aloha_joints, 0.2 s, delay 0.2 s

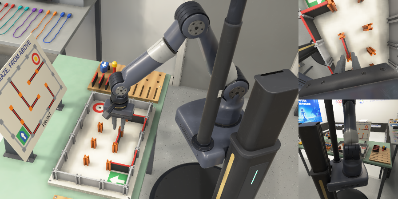R joints -83 40 91 1 49 -65, 109 444 80, -1 1 -100, 53 85 0, 20. Torso joints 507. Base. Camera -841 743 1168, 67 -30 -68, -35 -94 7
[-1.455, 0.692, 1.590, 0.010, 0.854, -1.132, 0.18, 0.507, 0.000, 0.000, 0.000]

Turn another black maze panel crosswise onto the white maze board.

[-1.254, 0.661, 1.628, 0.010, 0.849, -1.333, 0.18, 0.507, 0.000, 0.000, 0.000]
